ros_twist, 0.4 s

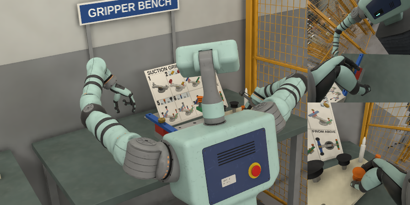R 608 -595 40, 51 29 -81, 50 -87 0, 11, tips 13 26 104, 18 48 105, 3 51 106. L 570 57 234, 0 0 -100, 51 86 0, 31, tips 13 -9 104, 13 -70 105, 6 -37 62. Base. Camera -849 682 845, 83 -44 -36, -49 -87 -7

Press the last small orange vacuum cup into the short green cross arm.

right_twist: {linear: {x: -0.030, y: 0.059, z: 0.131}, angular: {x: 0.00, y: 0.00, z: 0.13}}
right_gripper: {position: 0.000}
right_thumb: {thumb_x: 0.000, thumb_y: 0.000, thumb_z: 0.000}
right_index: {index_x: 0.000, index_y: 0.000, index_z: 0.000}
right_middle: {middle_x: 0.000, middle_y: 0.000, middle_z: 0.000}
left_twist: {linear: {x: 0.000, y: 0.000, z: 0.000}, angular: {x: 0.00, y: 0.00, z: 0.00}}
left_gripper: {position: 0.031}
left_thumb: {thumb_x: 0.000, thumb_y: 0.000, thumb_z: 0.000}
left_index: {index_x: 0.000, index_y: 0.000, index_z: 0.000}
left_middle: {middle_x: 0.000, middle_y: 0.000, middle_z: 0.000}
cmd_vel: {linear: {x: 0.000, y: 0.000}, angular: {z: 0.000}}
